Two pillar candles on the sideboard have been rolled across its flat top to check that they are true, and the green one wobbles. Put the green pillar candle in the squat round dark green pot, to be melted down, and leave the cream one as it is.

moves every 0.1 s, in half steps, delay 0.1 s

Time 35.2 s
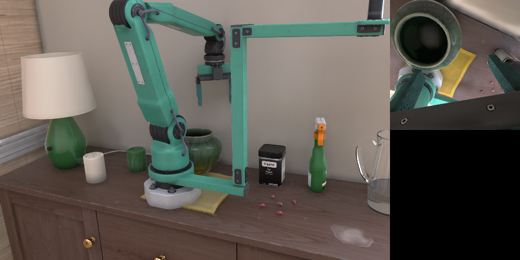C517 R513572550500600500598500519096

R376524551499478502500
R374526550497478501500
R374528547494478501500
R374528540493480500500
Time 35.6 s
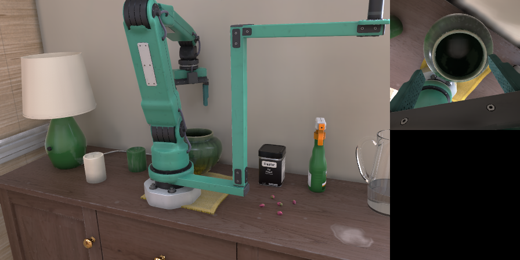C517 R491576559500600499595501532096

R372530531491480499500
R372532524488480497500
R372534514485480494500
R376542505484482492500
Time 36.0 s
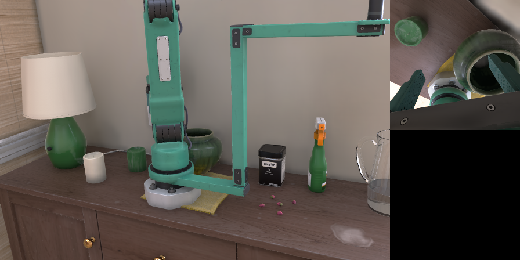C517 R469581564501600493590502543096

R382554495483484489500
R396568490483486489500
R419588488486488488500
R441596491490490490500
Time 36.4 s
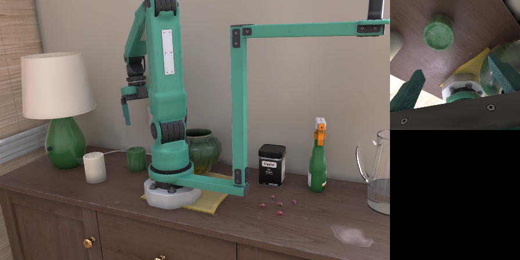C517 R449590562509598483586501551096

R467590495493494493500
R486570500
R497542501
hold
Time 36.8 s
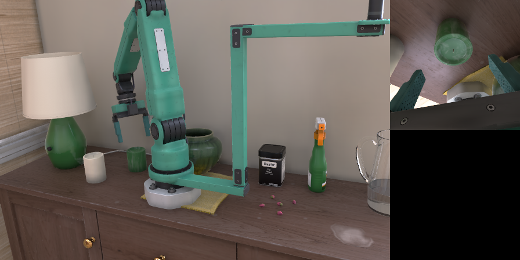C517 R442604561514597479584500554096

hold
hold
R502516501
R500534500
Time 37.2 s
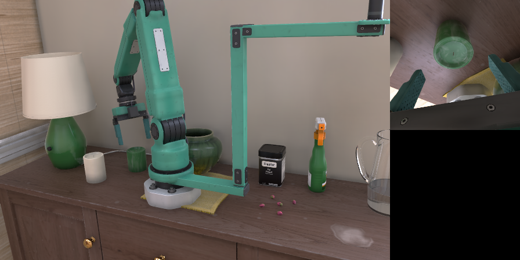C517 R442606561513597479584500554096

R500552500
R500556500
R501546498
R501532498
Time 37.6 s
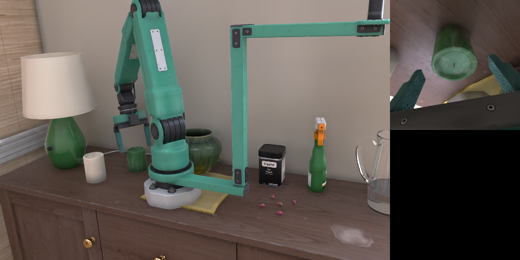C517 R442614561513597479584500554096

R500516500
hold
hold
R500500500500500500460
R500500500500500500460
